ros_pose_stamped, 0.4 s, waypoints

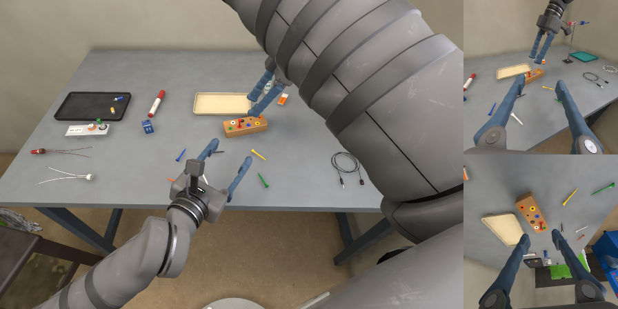R 571 -316 124, 20 44 -88, -92 40 -1, 50. L 411 -168 150, 64 -73 -24, -77 -61 -19, 70. Camera 107 -38 588, 55 -25 -80, -41 -91 0
right_pose: {position: {x: 0.5710, y: -0.3162, z: 0.1236}, orientation: {x: -0.532, y: 0.810, z: 0.134, w: 0.210}}
right_gripper: {position: 0.0503}
left_pose: {position: {x: 0.4113, y: -0.1682, z: 0.1501}, orientation: {x: 0.681, y: -0.394, z: 0.584, w: 0.201}}
left_gripper: {position: 0.0703}

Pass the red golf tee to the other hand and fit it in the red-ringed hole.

right_pose: {position: {x: 0.5621, y: -0.3372, z: 0.1403}, orientation: {x: -0.532, y: 0.808, z: 0.139, w: 0.211}}
right_gripper: {position: 0.0704}
left_pose: {position: {x: 0.4110, y: -0.1687, z: 0.1500}, orientation: {x: 0.686, y: -0.389, z: 0.583, w: 0.196}}
